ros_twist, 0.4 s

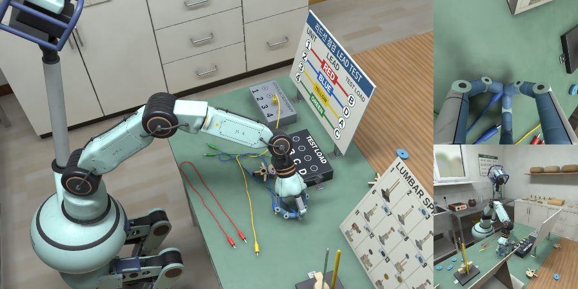R 569 -361 9, 3 -52 -86, -83 -49 26, 6, tips 0 -14 133, 4 2 132, -10 9 133. Base. Camera 178 -1123 1322, 15 65 -74, 94 -32 -10

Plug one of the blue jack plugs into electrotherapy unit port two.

twist: {linear: {x: 0.002, y: 0.001, z: 0.000}, angular: {x: 0.00, y: 0.00, z: 0.00}}
gripper: {position: 0.000}
thumb: {thumb_x: 0.000, thumb_y: 0.006, thumb_z: -0.004}
index: {index_x: -0.011, index_y: -0.005, index_z: -0.008}
middle: {middle_x: 0.009, middle_y: -0.005, middle_z: -0.006}
cmd_vel: {linear: {x: 0.000, y: 0.000}, angular: {z: 0.000}}
